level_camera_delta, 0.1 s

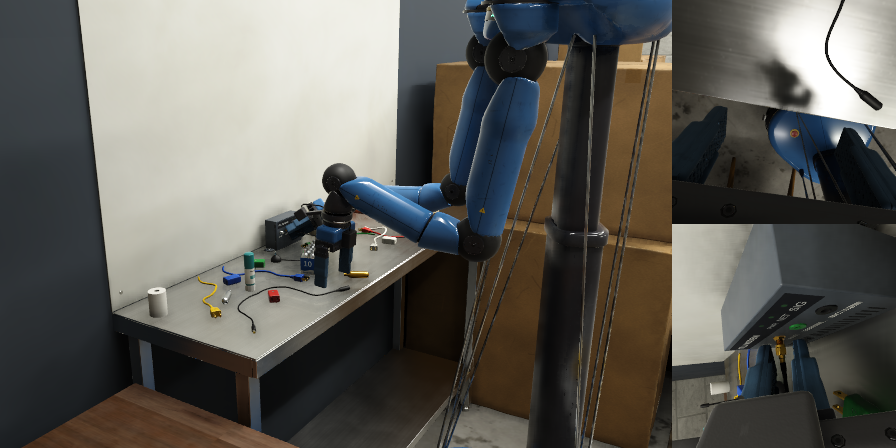R -131 557 1807, -88 42 -23, 28 84 46, 17. L -8 525 1371, -6 100 4, 52 0 85, 94. Base. Camera 606, 0 28 96, 100 0 0

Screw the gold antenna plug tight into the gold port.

R500499501500500500505 L500500500 B500500500
